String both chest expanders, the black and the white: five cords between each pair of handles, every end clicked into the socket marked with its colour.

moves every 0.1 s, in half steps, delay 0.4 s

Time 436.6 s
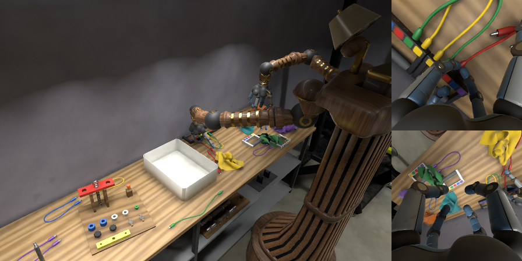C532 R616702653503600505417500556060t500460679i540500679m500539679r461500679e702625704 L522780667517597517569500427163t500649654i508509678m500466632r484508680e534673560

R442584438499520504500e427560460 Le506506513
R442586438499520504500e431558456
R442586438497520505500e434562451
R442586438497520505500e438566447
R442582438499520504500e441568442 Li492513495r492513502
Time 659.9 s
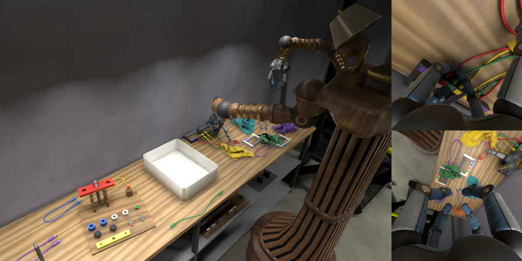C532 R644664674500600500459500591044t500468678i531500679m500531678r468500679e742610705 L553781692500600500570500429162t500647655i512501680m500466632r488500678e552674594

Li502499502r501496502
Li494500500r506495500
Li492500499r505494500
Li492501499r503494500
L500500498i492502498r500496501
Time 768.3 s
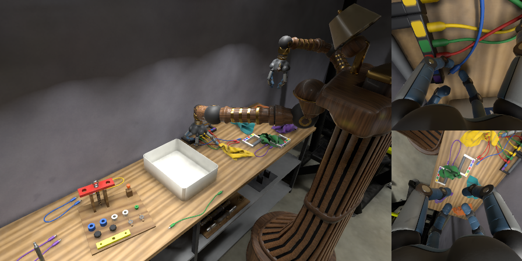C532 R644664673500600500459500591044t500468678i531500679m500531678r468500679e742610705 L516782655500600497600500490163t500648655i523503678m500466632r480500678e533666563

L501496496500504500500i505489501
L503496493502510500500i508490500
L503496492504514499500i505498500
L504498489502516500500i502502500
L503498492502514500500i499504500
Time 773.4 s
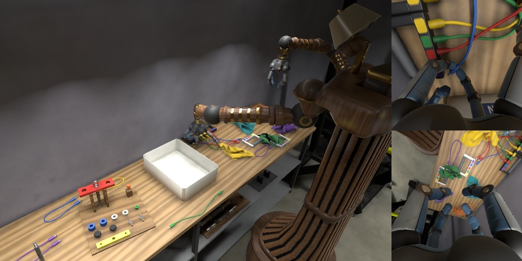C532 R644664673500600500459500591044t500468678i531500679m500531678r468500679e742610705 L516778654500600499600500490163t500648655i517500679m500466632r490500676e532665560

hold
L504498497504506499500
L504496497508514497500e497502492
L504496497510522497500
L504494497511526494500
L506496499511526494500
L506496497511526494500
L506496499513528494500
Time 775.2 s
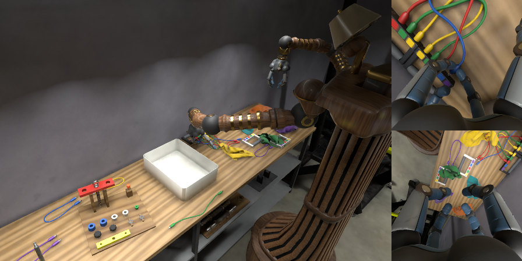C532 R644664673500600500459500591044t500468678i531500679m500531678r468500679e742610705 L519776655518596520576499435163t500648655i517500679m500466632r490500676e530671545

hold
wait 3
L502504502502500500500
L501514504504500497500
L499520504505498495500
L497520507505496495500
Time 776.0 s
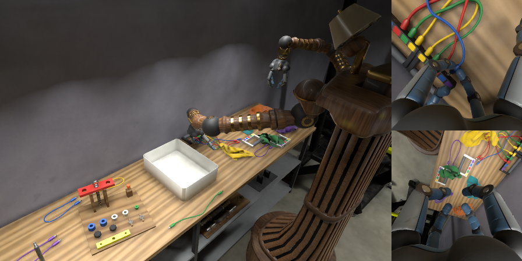C532 R644664673500600500459500591044t500468678i531500679m500531678r468500679e742610705 L520776655521595522572500431163t500648655i517500679m500466632r490500676e530673544

L497512507
L495502507
hold
hold
L502498498
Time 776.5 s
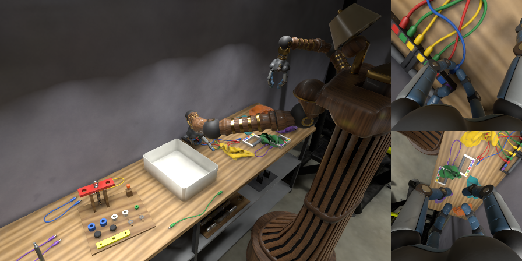C532 R644664673500600500459500591044t500468678i531500679m500531678r468500679e742610705 L519780656523594525573500432163t500648655i517500679m500466632r490500676e532678545

hold
L502498500
Le502498512
hold
hold
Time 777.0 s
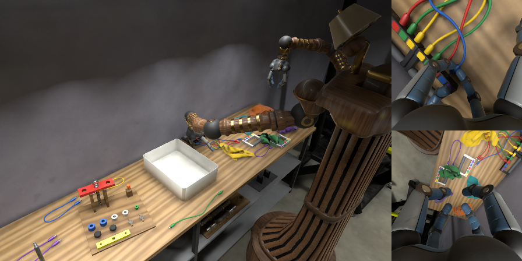C532 R644664673500600500459500591044t500468678i531500679m500531678r468500679e742610705 L518781657523594525573500432163t500648655i517500679m500466632r490500676e532678546

hold
L502498500502504500500
L500498502502506502500
L498498502500504502500
L498496502
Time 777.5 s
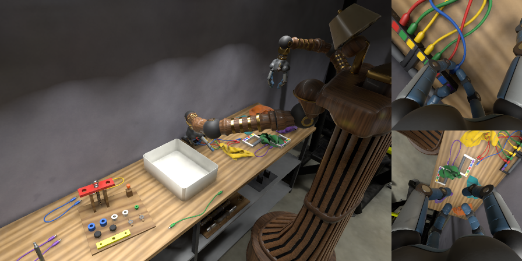C532 R644664673500600500459500591044t500468678i531500679m500531678r468500679e742610705 L518781657523594525573500432163t500648655i517500679m500466632r490500676e532678546

L500496502
L500498502
hold
hold
L502498500i491500495
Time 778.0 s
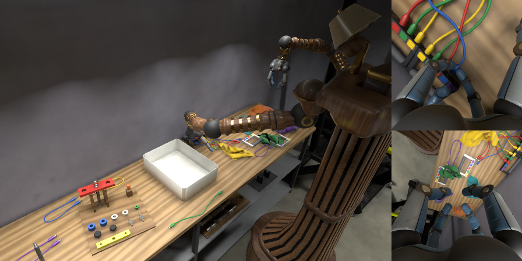C532 R644664673500600500459500591044t500468678i531500679m500531678r468500679e742610705 L517781658524594525571501430163t500648655i517500679m500466632r490500676e532678547

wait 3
Li492499495
hold
hold
L502500500
L500500500
L498500502
L498500502
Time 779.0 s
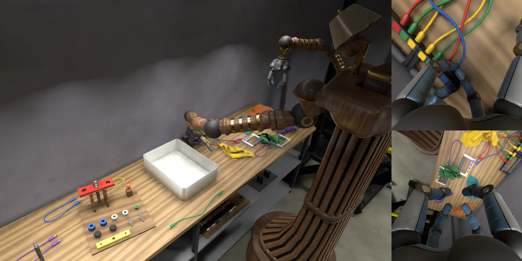C532 R644664673500600500459500591044t500468678i531500679m500531678r468500679e742610705 L517781658524594525571501430163t500648655i513500677m500466632r493500674e533678547

L496500501
L496500501
L496500501
L496500501
L496500499
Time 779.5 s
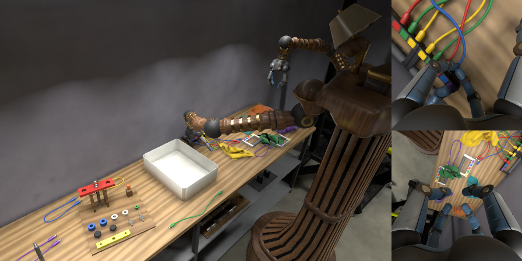C532 R644664673500600500459500591044t500468678i531500679m500531678r468500679e742610705 L516781659524594525571501430163t500648655i513501677m500466632r493501674e533678548

hold
hold
hold
hold
hold
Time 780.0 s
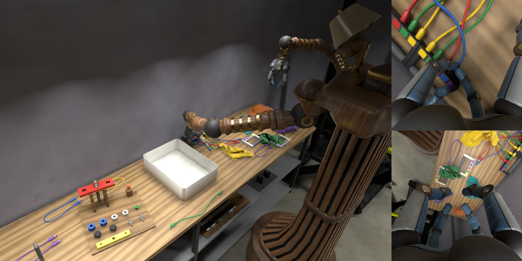C532 R644664673500600500459500591044t500468678i531500679m500531678r468500679e742610705 L515781659524594525571501430163t500648655i514502677m500466632r495501673e533679549

hold
Li505500499r492500501
Li508500500
Lr492500501
Li507500502r489500503
L504498499i499499501r494500504
Li493498500r496499504
Lr500499502
Li494499500r501499502
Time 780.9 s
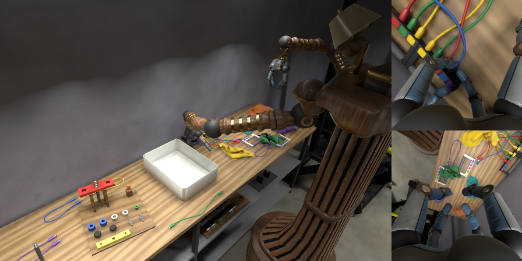C532 R644664673500600500459500591044t500468678i531500679m500531678r468500679e742610706 L515781659524594525571501430163t500648655i521502677m500466632r487501674e533679549

Li492499499r502498501
Li492498499r502498501
Li492498499r500498502
Li494497499r499500501
Li498498499r496501500
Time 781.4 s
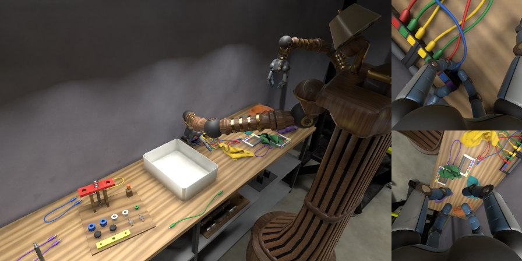C532 R644664673500600500459500591044t500468678i531500679m500531678r468500679e742610705 L515781659523594525571501430163t500648655i516501678m500466632r484500678e533679549

Li501498499r492502500
Li508498501r496501499
Li508499501r497501500
Li508499500r497500501
Li504501499r496500503
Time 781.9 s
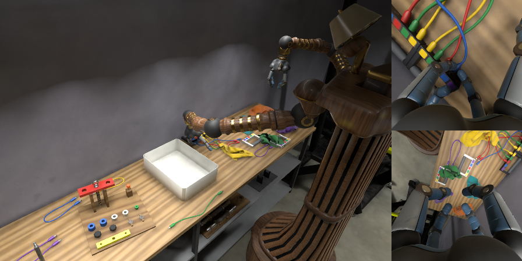C532 R644664673500600500459500591044t500468678i531500679m500531678r468500679e742610705 L515781659524594525571501430163t500648655i513500679m500466632r483499679e533678549

Li498501499r494500504
Li495501500r494499504
Lr493499504
Lr491499505
Li495501499r490499505
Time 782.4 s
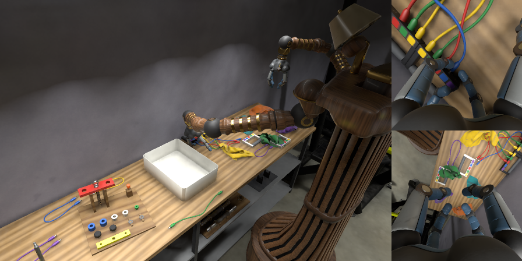C532 R644664673500600500459500591044t500468678i531500679m500531678r468500679e742610705 L515781659524594525571501430163t500648655i522500678m500466632r482500678e533679549

Li494501499r489499505
Li493501498r488498504
Lr487498504
Li497500498r488498503
L504502499497500507500i501499499
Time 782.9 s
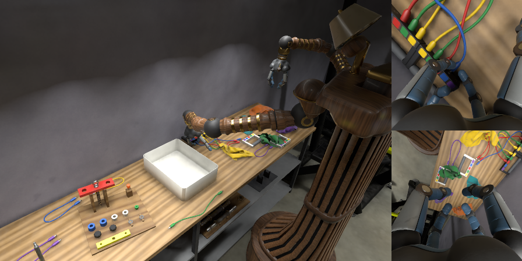C532 R644664673500600500459500591044t500468678i531500679m500531678r468500679e742610705 L515781659523594525571501430163t500648655i516501679m500466632r481500679e533678549

L508500499492502513500i506498500
L512498500487502518500i508498501e497466533
L515496504483502523500i507499502r493501504
L512496502485506522500i501500501r498503503
L506500501487510520500i499501502r504505501
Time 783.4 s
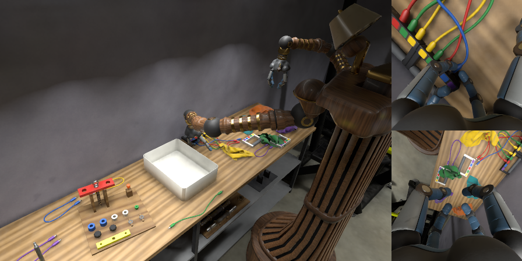C532 R644664673500600500459500591044t500468678i531500679m500531678r468500679e742610705 L516781659519596522571502429163t500648655i513501677m500466632r479499678e533676550

L502502500489512520500i495502500r509506498
L502502500490512518500i494503500r512505496
L502502500492510515500r511501495
L502502498494506511500i498501500r503496497
L502502498497504507500i499500499r496492499
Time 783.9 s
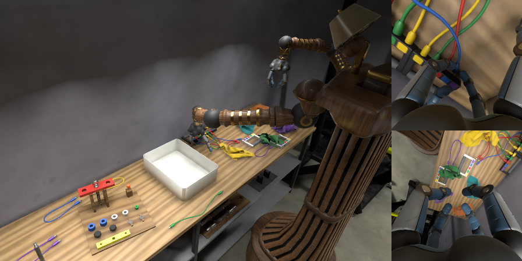C532 R644664673500600500459500591044t500468678i531500679m500531678r468500679e742610705 L517781659503599510566506425163t500648655i517500679m500466632r477501681e532669557

Li502499499r492489500
Li507498500r491489500
Li508497501r492493501
Li509496501r499503501
Li508495503r504507501
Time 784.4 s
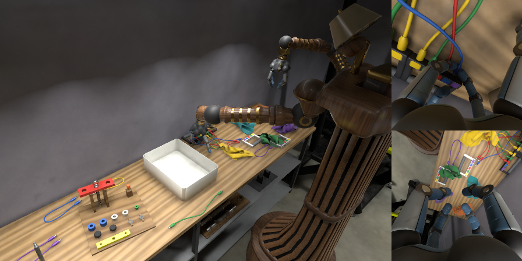C532 R644664673500600500459500591044t500468678i531500679m500531678r468500679e742610705 L517781659493600505560509420163t500648655i514502679m500466632r482500678e533666562

Li506495504r506507500
Li499495502r504504500
Li494496500
Li492497499r501501500
Li493500499
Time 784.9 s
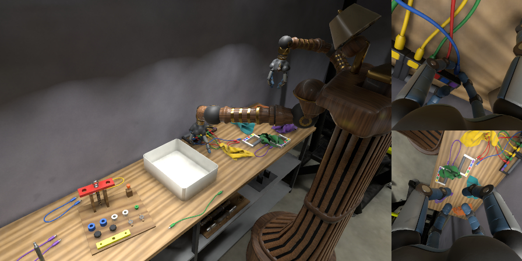C532 R644664673500600500459500591044t500468678i531500679m500531678r468500679e742610705 L516782659493600505560508420163t500648655i519500678m500466632r477497679e533666562

Li498500500r497500500
Li502500499r496500500
Li508500501r494500500
Li508500501r498500500
Li509500501
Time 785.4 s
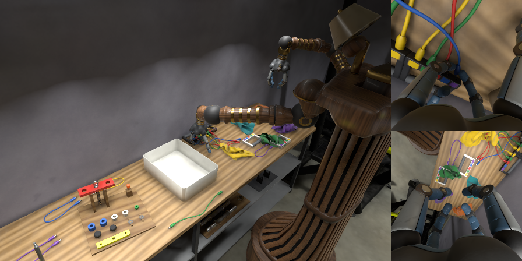C532 R644664673500600500459500591044t500468678i531500679m500531678r468500679e742610705 L517782660493600505560508420163t500648655i513497679m500466632r479500679e533666562

Li510500502r502500500
Li510500503
Li508500504
Li503499503
Li496499501
